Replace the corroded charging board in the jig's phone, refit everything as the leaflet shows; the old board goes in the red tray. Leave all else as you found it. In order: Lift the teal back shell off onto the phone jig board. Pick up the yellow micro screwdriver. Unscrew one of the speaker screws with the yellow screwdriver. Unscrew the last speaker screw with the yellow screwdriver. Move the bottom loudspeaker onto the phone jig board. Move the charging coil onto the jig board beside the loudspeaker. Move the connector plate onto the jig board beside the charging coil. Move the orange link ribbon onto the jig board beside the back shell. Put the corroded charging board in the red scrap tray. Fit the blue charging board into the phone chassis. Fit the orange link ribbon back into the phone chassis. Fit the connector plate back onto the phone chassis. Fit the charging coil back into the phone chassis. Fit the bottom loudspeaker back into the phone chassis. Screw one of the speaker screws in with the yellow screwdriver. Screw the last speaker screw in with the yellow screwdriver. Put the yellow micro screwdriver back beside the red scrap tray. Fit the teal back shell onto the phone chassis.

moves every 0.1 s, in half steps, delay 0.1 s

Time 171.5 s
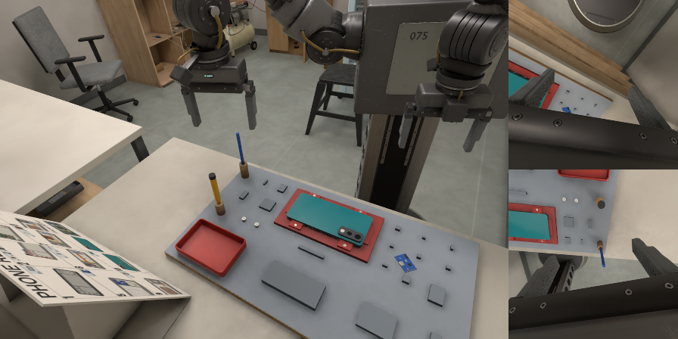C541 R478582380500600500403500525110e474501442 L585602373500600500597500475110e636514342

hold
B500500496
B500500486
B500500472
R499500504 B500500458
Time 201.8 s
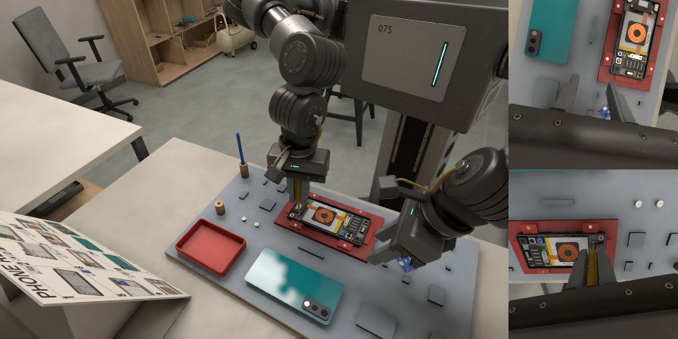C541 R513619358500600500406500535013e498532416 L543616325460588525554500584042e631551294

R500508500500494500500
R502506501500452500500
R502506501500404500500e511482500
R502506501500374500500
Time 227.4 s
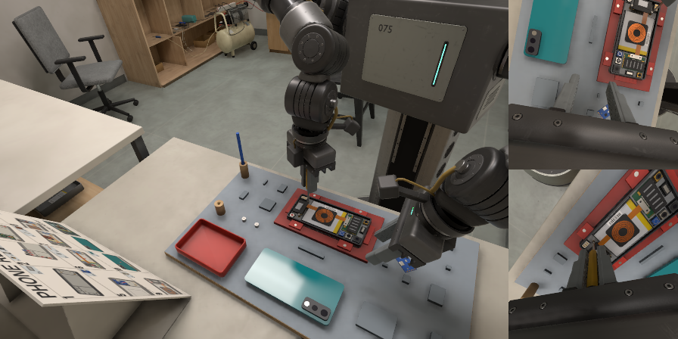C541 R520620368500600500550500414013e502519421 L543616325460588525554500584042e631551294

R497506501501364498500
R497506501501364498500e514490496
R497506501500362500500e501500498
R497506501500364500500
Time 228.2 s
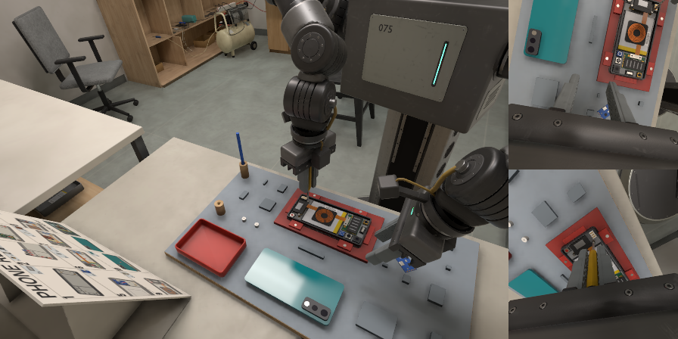C541 R520620369500600500574500568013e506515421 L543616325460588525554500584042e631551294

R501506498500366500500
R501506498500364500500e496506499
R501504498501372498500
R500498500501412498500
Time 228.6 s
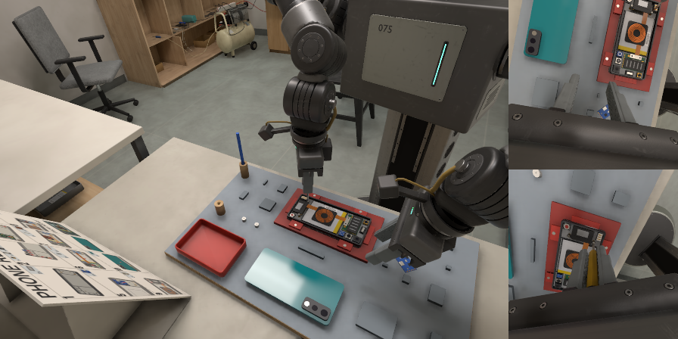C541 R519620368499600500494500600013e506515420 L543616325460588525554500584042e631551294

R500494500501468498500
R499494502500540500500
R499494502500596500500
R501498504500626500500
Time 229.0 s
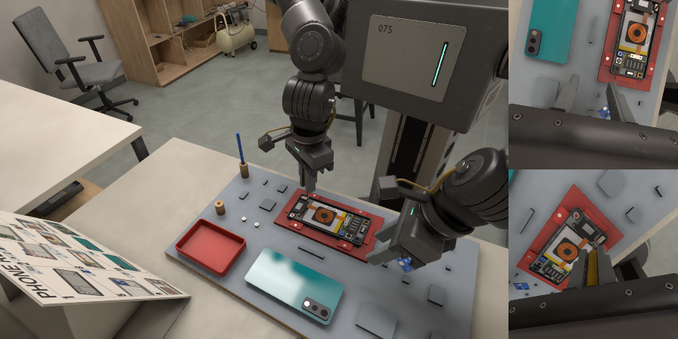C541 R519619368500600500467500594013e506515421 L543616325460588525554500584042e631551294

R499500502500634500500
R501500503502632501500
R501500503502632501500
R501500503501632503500
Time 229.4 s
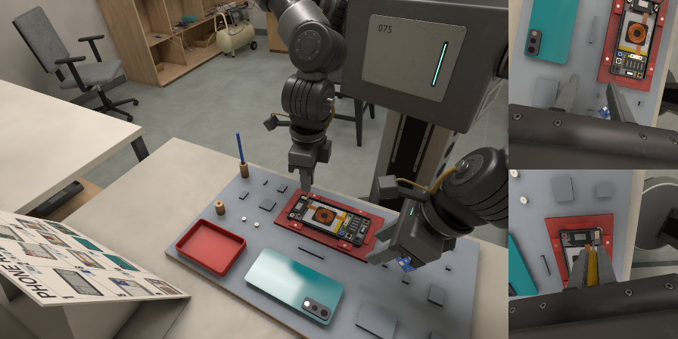C541 R520619368501600500549500587013e501520422 L543616325460588525554500584042e631551294

R501500503499634502500
R502500501499636502500e484522499
R504500501500634500500
R502500501502634501500e492514497
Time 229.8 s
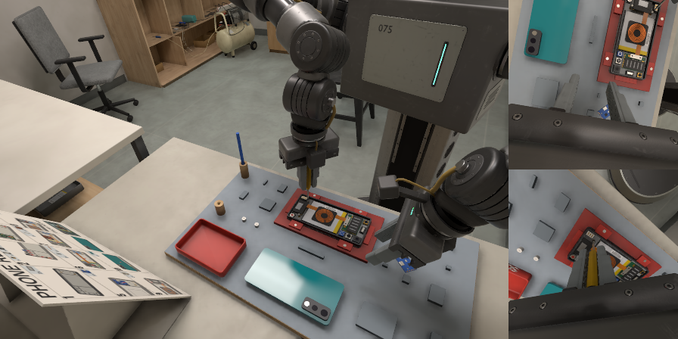C541 R520619369500600500599500517013e497525421 L543616325460588525554500584042e631551294

R503500499500634500500
R503500499500632500500
R503500499500634500500e491522497
R501500498502634501500e501504498
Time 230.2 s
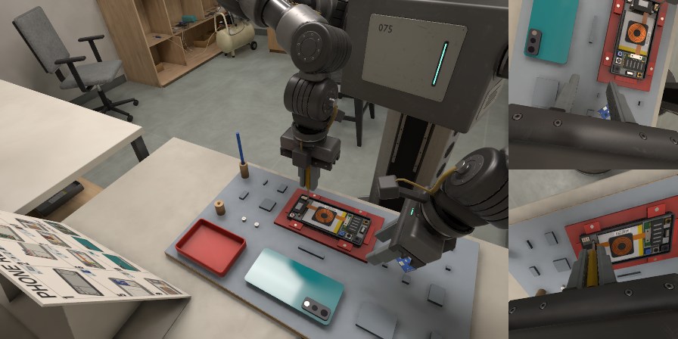C541 R520619369500600500575500434013e494529421 L543616325460588525554500584042e631551294

R501500498502636501500
R501498498500634500500e503498499
R501500498500634500500e500500500
R498500499500634500500e504492499
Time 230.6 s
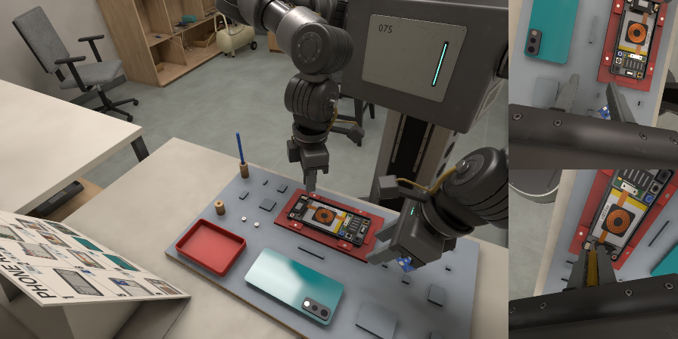C541 R521619368500600500496500400013e494531420 L543616325460588525554500584042e631551294

R500500500500634500500e501502498
R498500499500634500500e500500500
R498500499500634500500e500502500
R496500499500634500500e498504499
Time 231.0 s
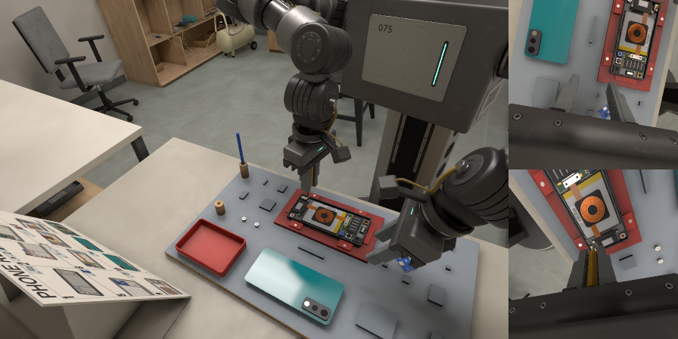C541 R520619368500600500420500440013e494530420 L543616325460588525554500584042e631551294

R498498499500626500500e500498500
R500500500501586498500
hold
R499500502
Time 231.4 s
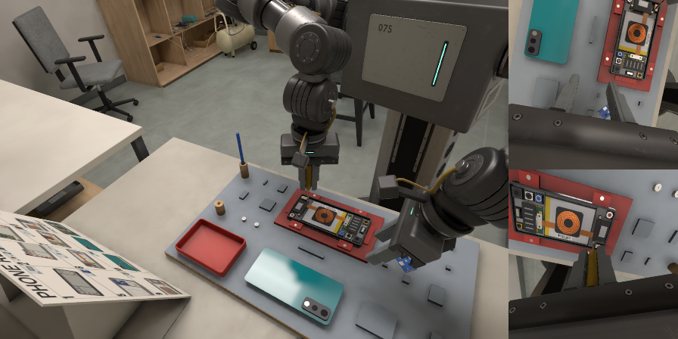C541 R520619368500600500401500515013e494530420 L543616325460588525554500584042e631551294

R497498501500500500500
hold
R500500500
hold
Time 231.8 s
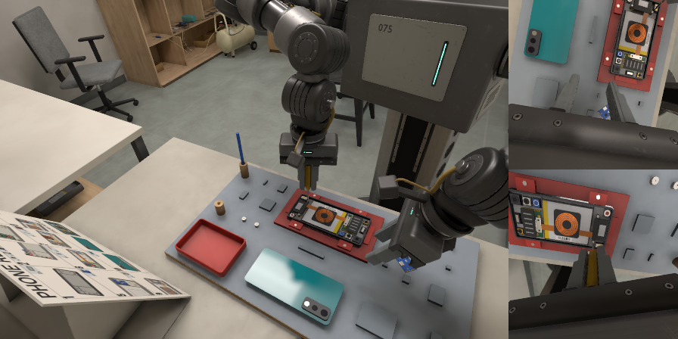C541 R520619368501600500402500518013e494530421 L543616325460588525554500584042e631551294

R500502500
R500504500499500502500
R500508500
R502508501
R502506501500476500500
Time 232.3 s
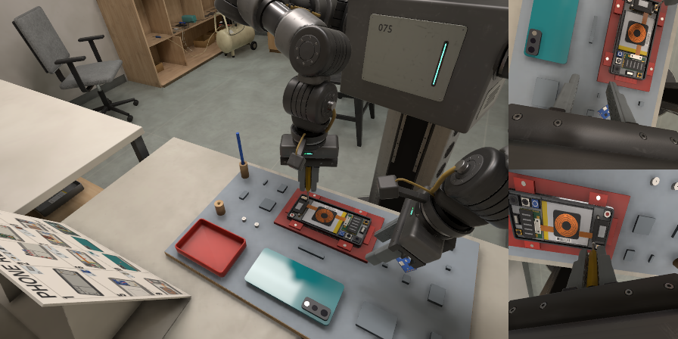C541 R520620368500600500402500518013e494531420 L543616325460588525554500584042e631551294

R502506501500428500500e511484500
R502506501500386500500
R504506501500368500500
R504506501502364501500e520474498
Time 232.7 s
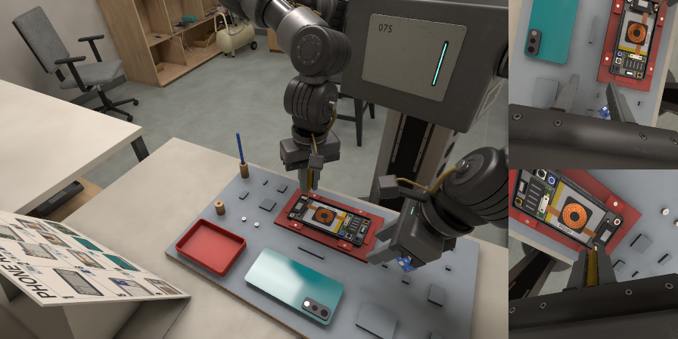C541 R520620368500600499405499469013e496528420 L543616325460588525554500584042e631551294

R501506503502364501500
R501506503502364501500
R501506504500364500500e521474501
R501506504501364498500
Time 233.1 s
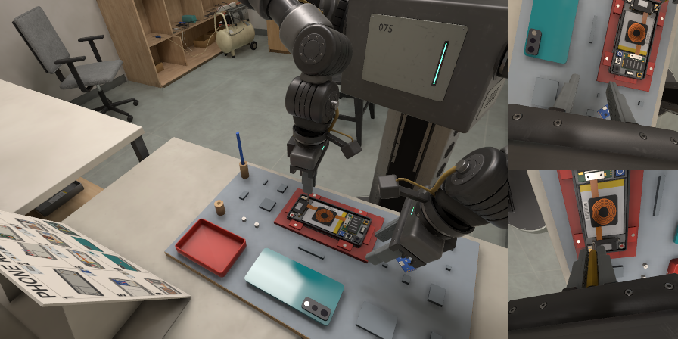C541 R521620368499600500465500406013e499523420 L543616325460588525554500584042e631551294

R499506504501366498500
R499506504502364501500e526476498
R499506504500364500500
R499506504500364500500
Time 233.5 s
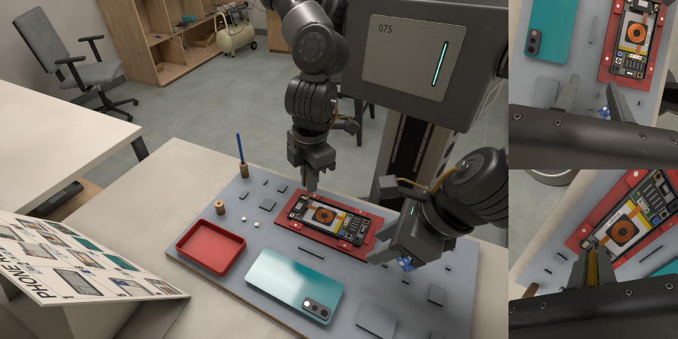C541 R520620368500600500551500414013e503518421 L543616325460588525554500584042e631551294

R497506501500366500500e511490498
R497506501500364500500e501502496
R497506501500364500500
R497506501500364500500e496506499
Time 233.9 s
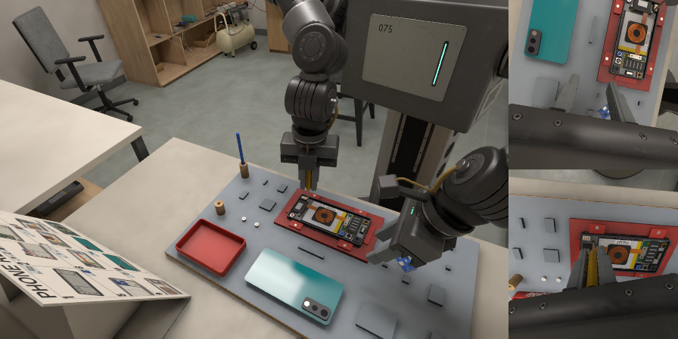C541 R520620369500600500599500485013e506515421 L543616325460588525554500584042e631551294

R498506499500364500500e497506497
R498506499500364500500e495508496
R498506499501364498500e497506497
R499506497501366498500e501504498
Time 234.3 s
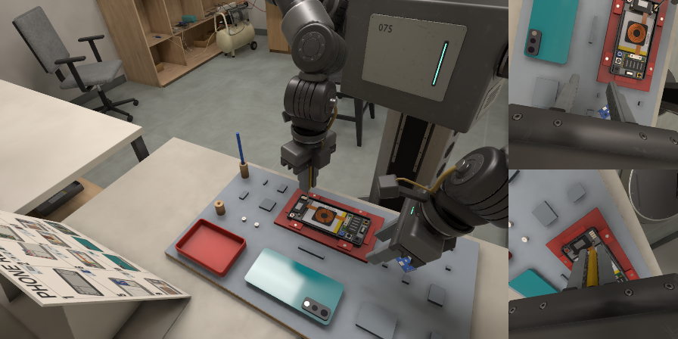C541 R520620369499600500574501568013e506515421 L543616325460588525554500584042e631551294

R499506497500366500500e499506497
R501506498500364500500
R501506498500364500500
R501502498500392500500
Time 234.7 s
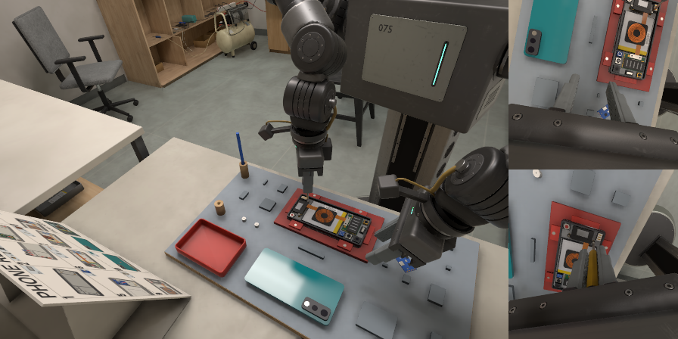C541 R519620368499600500494500600013e506515421 L543616325460588525554500584042e631551294

R501496498500438500500
R500494500500504500500
R499494502500570500500
R501498503500614500500
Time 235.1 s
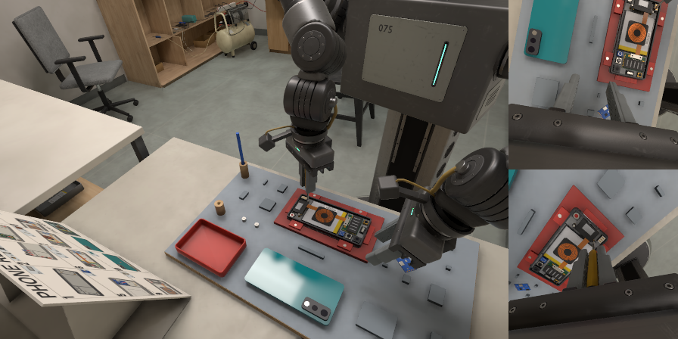C541 R519619368499600500467500594013e509513421 L543616325460588525554500584042e631551294

R499500502500630500500
R499500502500632500500
R501500503500632500500
R503500503500634500500
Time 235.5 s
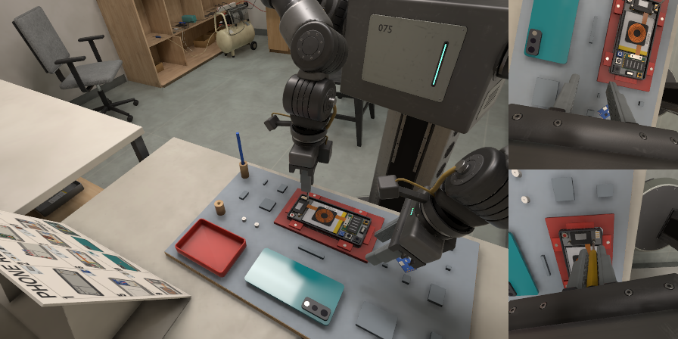C541 R520619368500600500549500587013e503517421 L543616325460588525554500584042e631551294

R501500503500634500500
R501500503500636500500e481524500
R502500501500634500500
R503498499500634500500
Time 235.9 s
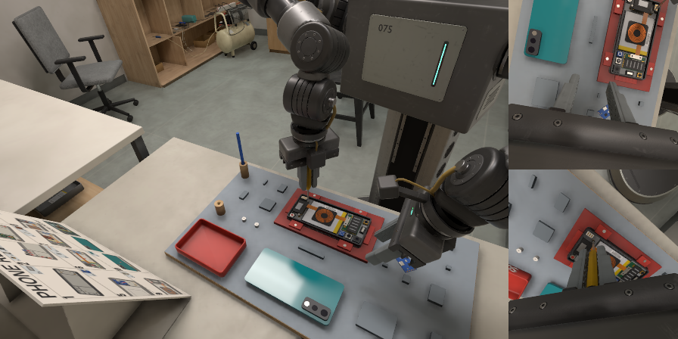C541 R520619369500600500599500516013e499522421 L543616325460588525554500584042e631551294

R503500499500634500500
R503500499500634500500e493516495
R502500501502634501500
R503498499502632501500
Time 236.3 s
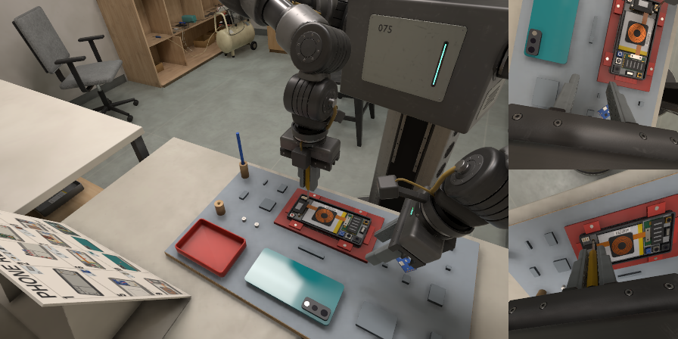C541 R520619368500600500575500433013e496527421 L543616325460588525554500584042e631551294

R503500499500634500500e491522497
R501500498499634502500e498506499
R498500499500634500500e498504499
R501500498500634500500e503498499
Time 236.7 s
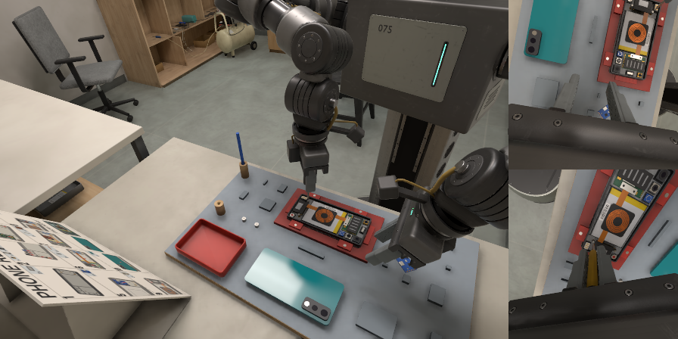C541 R520619368499600500495500400013e494530420 L543617325460588525554500584042e631551294

R499500497500634500500e501502498
R499500497500634500500e505496498
R498500499500634500500e501502498
R497500501500634500500e500500500
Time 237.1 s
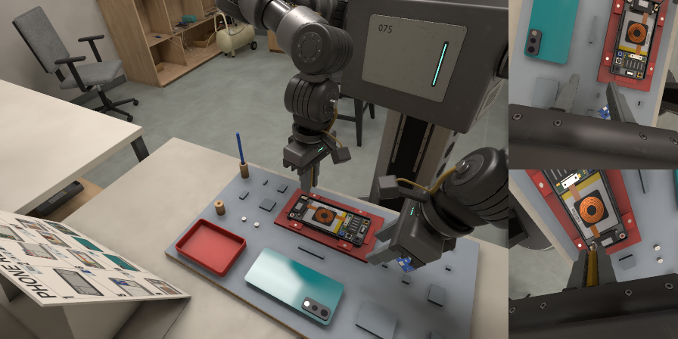C541 R520619368500600500420500441013e495530420 L543616325460588525554500584042e631551294

R497500501500634500500e497502501
R497500501500606500500
R500500500500560500500
R500500500500520500500
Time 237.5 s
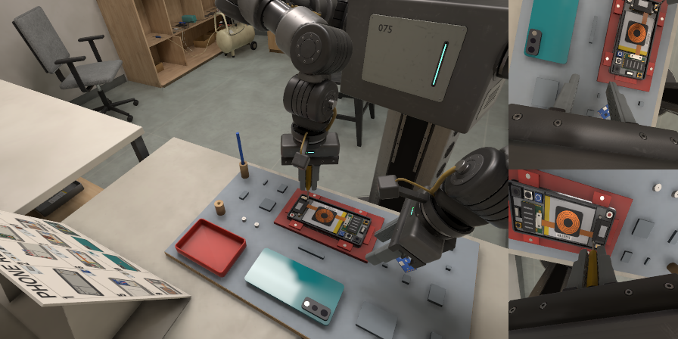C541 R520619368499600500401499515013e494530420 L543616325460588525554500584042e631551294

hold
hold
R500502500
R500506500
R500508500500502500500
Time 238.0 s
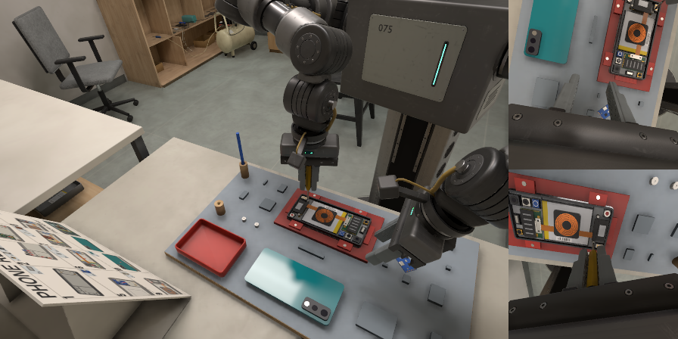C541 R520619368499600500402499518013e494531420 L543616325460588525554500584042e631551294

R500506500498494499500
R502504501498452499500
R502504501501404498500e510480501
R502504501500372500500
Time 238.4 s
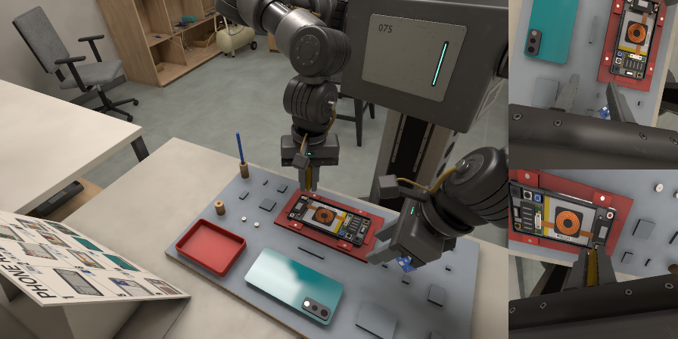C541 R520620368500600499400500501013e494531420 L543616325460588525554500584042e631551294

R504504501500366500500
R503504503500364500500e519472500
R501506503500364500500
R501504503500364500500
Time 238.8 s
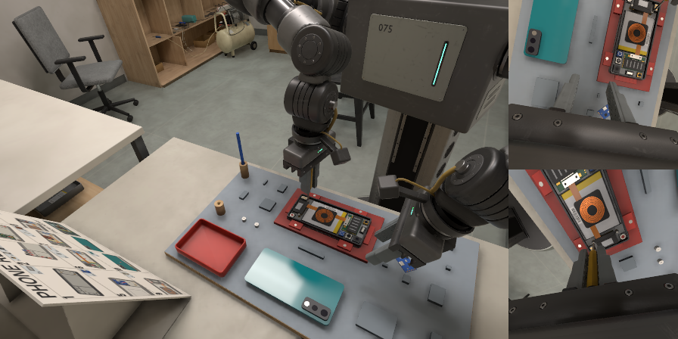C541 R520620368500600500435500424013e497526420 L543616325460588525554500584042e631551294

R501504504500364500500e521474501
R501506504500364500500
R499506504500362500500
R499504504500364500500e524474498
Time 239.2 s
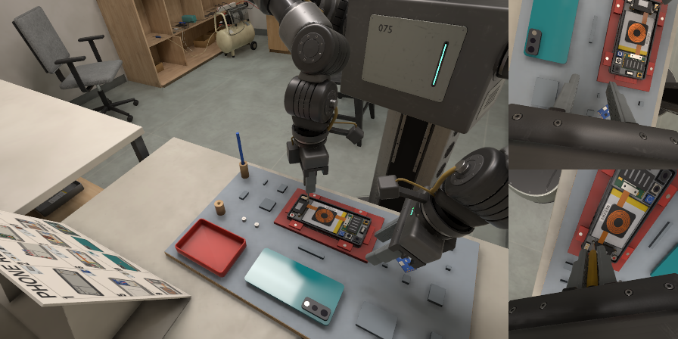C541 R520620368500600500518500402013e501521421 L543616325460588525554500584042e631551294

R499506504500364500500
R499506504500364500500
R497506501500364500500e513490498
R497506501500364500500e505500498
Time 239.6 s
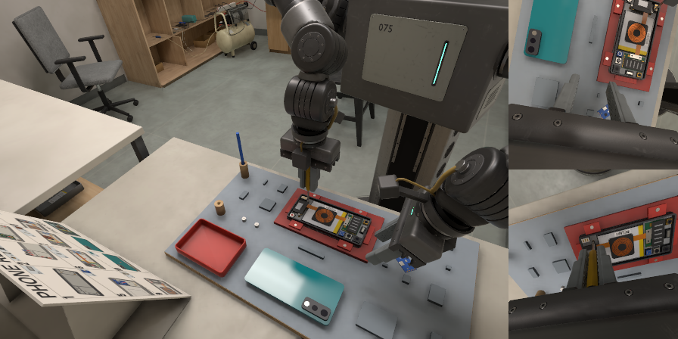C541 R520620369500600500588500453013e505516421 L543616325460588525554500584042e631551294

R497506501500366500500e500502500
R497506501500364500500e496504499
R498504499500362500500
R498506499500364500500e496506499
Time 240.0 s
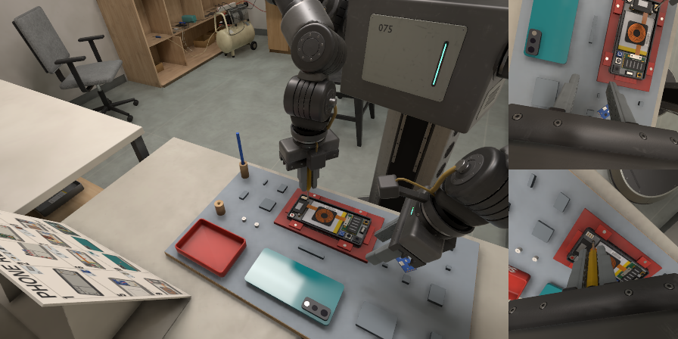C541 R520620369500600500592500539013e506515421 L543616325460588525554500584042e631551294

R498506499500364500500e498506499
R498506499500364500500e494508500
R499506497501364498500e497506497
R501506498501364498500e501502496
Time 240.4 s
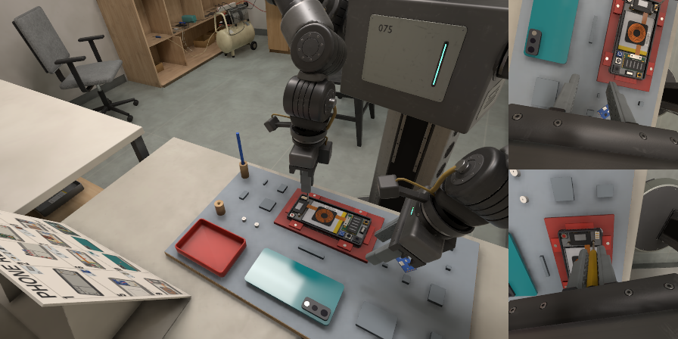C541 R519620368500600500528500596013e506515421 L543616325460588525554500584042e631551294

R501504498500372500500
R501498498500412500500
R500494500500468500500
R499492502500540500500
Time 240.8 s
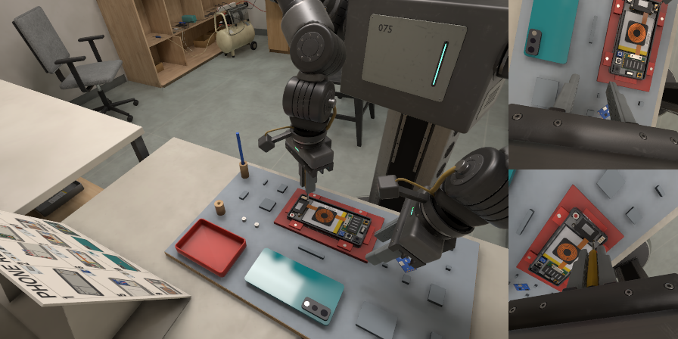C541 R520620368500600500459500591013e508514420 L543616325460588525554500584042e631551294

R499496504500594500500
R501498503500626500500
R501500503500634500500
R501500503500634500500
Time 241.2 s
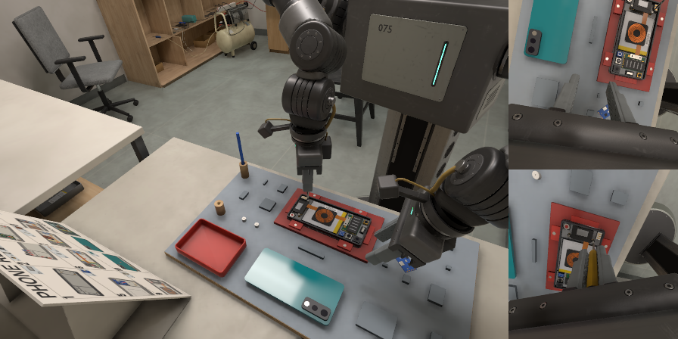C541 R519619368500600500518500598013e504516421 L543616325460588525554500584042e631551294

R501500503500634500500
R501500503502632501500
R502500501502632501500
R502500501500634500500e484524499
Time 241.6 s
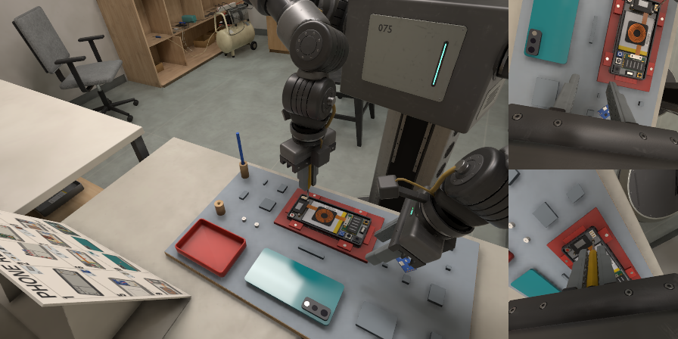C541 R520619369500600500588500548013e499521422 L543616325460588525554500584042e631551294

R503500499500634500500
R502500501500636500500e488520498
R502500501502634501500e492516497
R502500501502634501500
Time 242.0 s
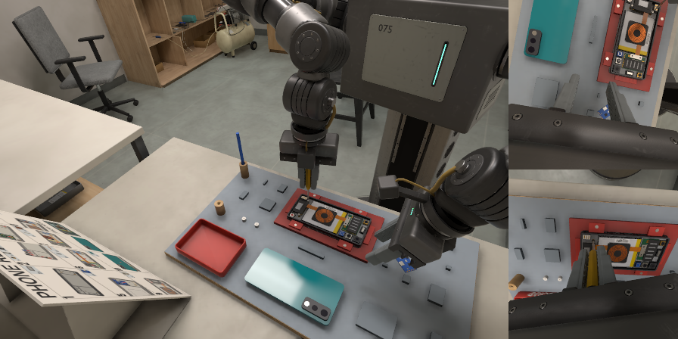C541 R520619369500600500592500461013e496526421 L543616325460588525554500584042e631551294

R503500499500634500500
R503500499500634500500e491520497
R501500498500634500500e501504496
R501500498502634501500e503500497
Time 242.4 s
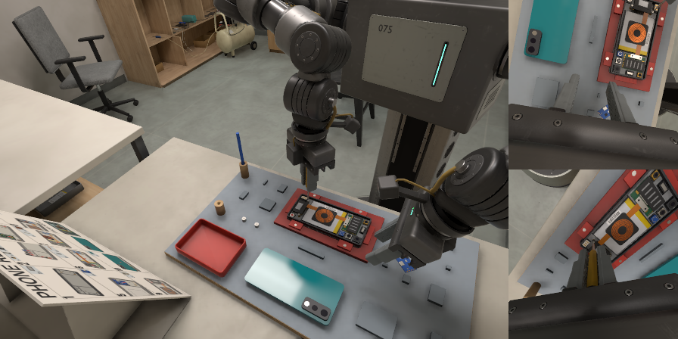C541 R520619368500600500529500404013e494530421 L543616325460588525554500584042e631551294

R501498498502634501500e505496498
R499498497500634500500e499504497
R499500497500634500500e502496501
R498502499500634500500
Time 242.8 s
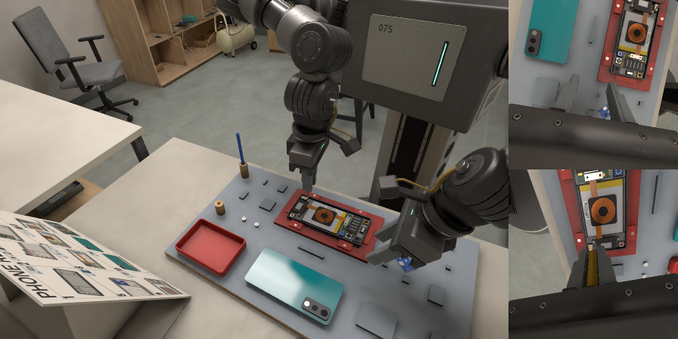C541 R520619368500600500443500418013e494530420 L543616325460588525554500584042e631551294

R498500499500634500500e504496499
R498500499500636500500e500500500
R498498499500626500500
R499500502500586500500
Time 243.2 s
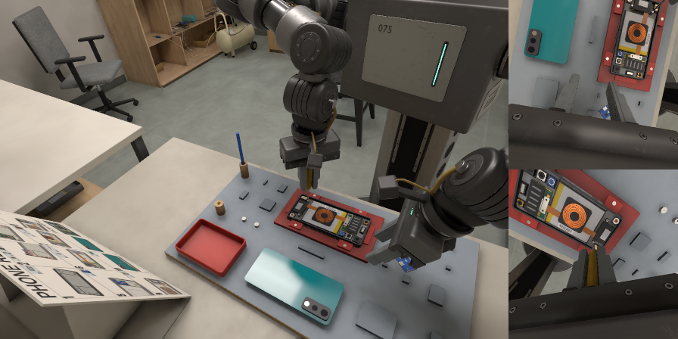C541 R520619368500600500400500492013e495530420 L543616325460588525554500584042e631551294

hold
R497500501500508500500
hold
hold
R502502501
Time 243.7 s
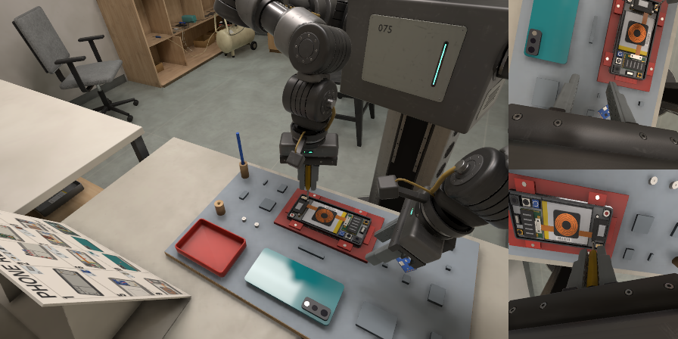C541 R520619368500600500402500519013e493532420 L543616325460588525554500584042e631551294

R502506501
R502508501500502500500
R500508500500494500500
R500504500500454500500
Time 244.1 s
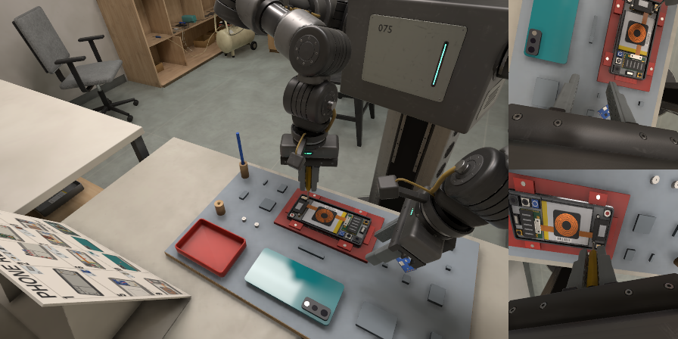C541 R520620368500600500402500519013e493532420 L543616325460588525554500584042e631551294

R502504501500410500500e511482500
R502504501500382500500
R502504501500374500500
R502504501500372500500e517474500
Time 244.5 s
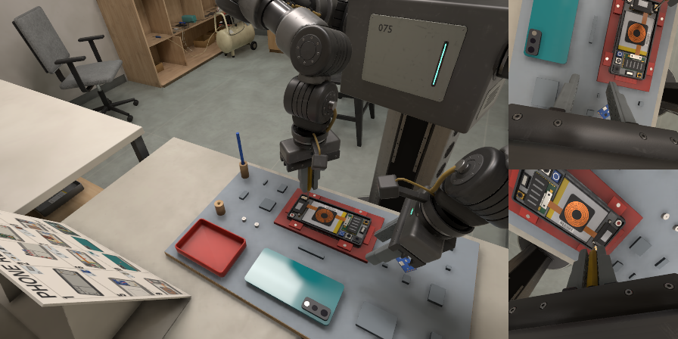C541 R520620368500600500407500463013e495530420 L543616325460588525554500584042e631551294

R502504501500372500500
R502504501500372500500
R501504503500372500500e516476501
R501504503501370498500
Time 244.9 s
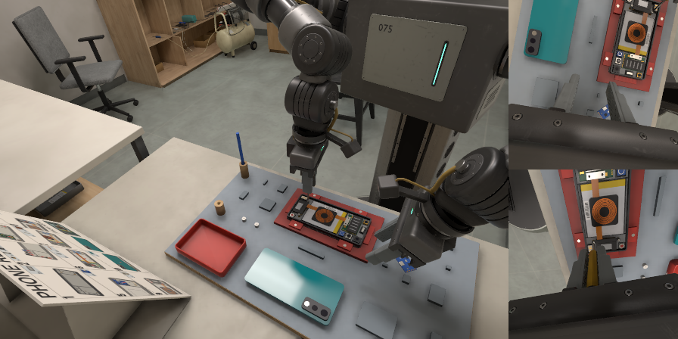C541 R520620368500600500465500406013e498525420 L543616325460588525554500584042e631551294

R501504503501370498500e520472503
R499504502500372500500
R499504502498372499500
R499504502498374499500e521478501
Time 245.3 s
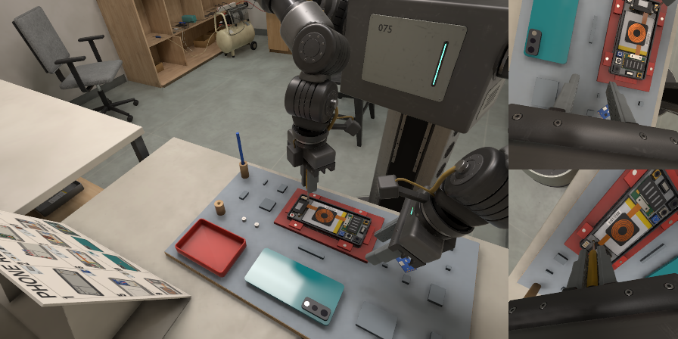C541 R520620368500600500547500412013e502520421 L543616325460588525554500584042e631551294

R499506502501372498500
R499504502500370500500e515486499
R497504501500372500500
R497506501500372500500e496502501
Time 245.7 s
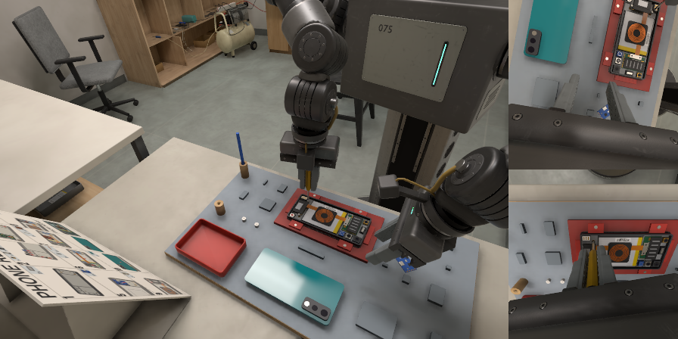C541 R520620369499600500597501476013e506516421 L543616325460588525554500584042e631551294

R497506501501372498500
R498504499501372498500e494506500
R498504499501372498500e498504499
R498506499500372500500e496506499
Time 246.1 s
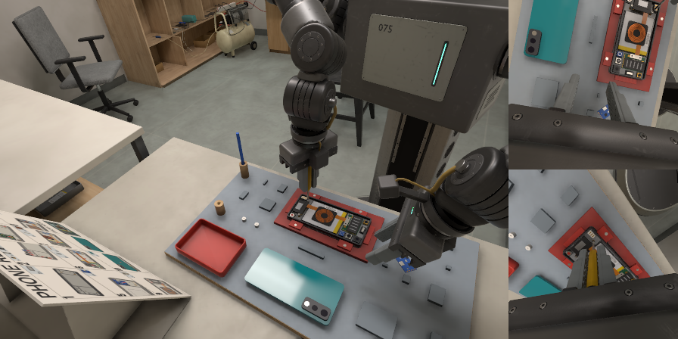C541 R520620369500600500583500556013e506515421 L543616325460588525554500584042e631551294

R498506499500372500500
R498506499500374500500e499504497
R498504499500380500500e496506499
R498498499500418500500
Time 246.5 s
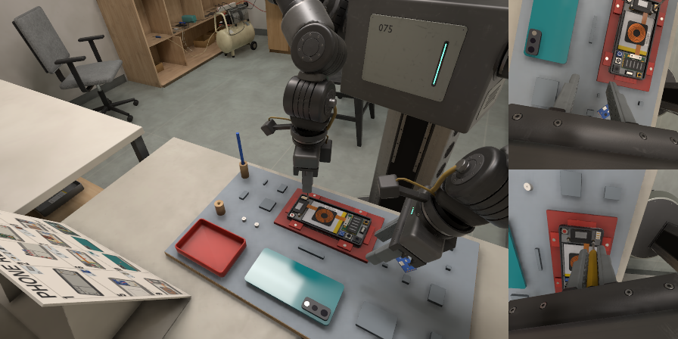C541 R520620368500600500514500599013e507515421 L543616325460588525554500584042e631551294

R498490499e492502504
R498470499500492500500
R493452502 L499500504500500500506
R461450508500510500500 L485502524499500497500
